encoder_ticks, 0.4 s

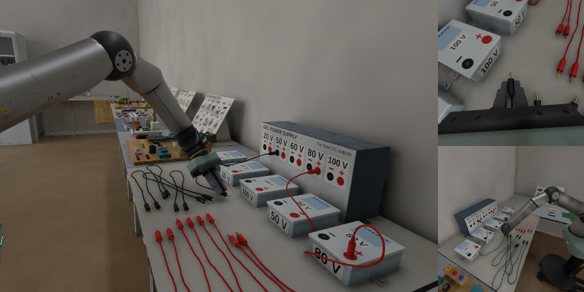R joints -16 60 14 74 -62 67 -51, 678 117 34, 25 -62 -74, -93 -36 -2, 13. Torso joints 501. Base. Camera 236 -508 375, 55 80 -25, 83 -56 3
1870,2727,2206,2887,1346,2810,1466,13,501,0,0,2048

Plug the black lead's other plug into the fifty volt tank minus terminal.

1974,2649,2270,2943,1415,2741,1482,0,501,0,0,2048
